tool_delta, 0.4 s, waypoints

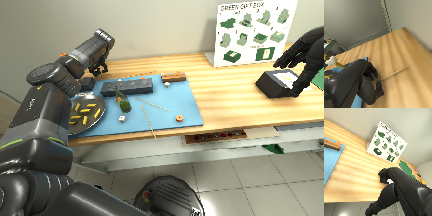R 302 181 228, 0 100 0, 34 0 94, 96, tips 15 -12 123, 21 106 124, 4 106 125, -13 107 122, -28 104 102. L -401 381 583, -7 98 17, 93 0 36, 5, tips 18 -32 107, 18 -61 107, 6 -44 74, -10 -40 66, -22 -39 60. Base. Head 20 43. Camera 395, -4 79 61, 100 6 0

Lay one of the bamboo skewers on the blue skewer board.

R500500500500500500500 L499499512500500500501t500500500i500500500m500500500r500500500l501500500 B500500500
